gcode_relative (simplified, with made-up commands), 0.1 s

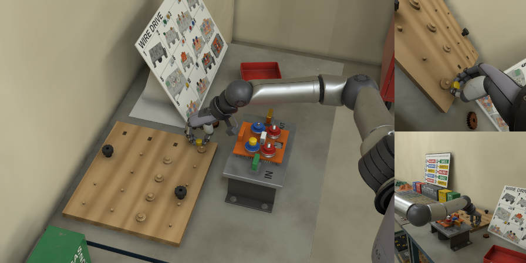R 413 -507 31, 0 0 -100, 95 -32 0, 11, tips 13 27 104, 20 52 105, 5 51 105, -8 34 52. Base. Camera 553 514 1075, -9 -71 -70, -99 12 1

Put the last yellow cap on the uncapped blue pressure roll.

G91 G1 X0.0 Y0.0 Z0.0 A0.0 B0.0 C0.0 S0.0
M100 (ring) 0.0 0.0 -1.6
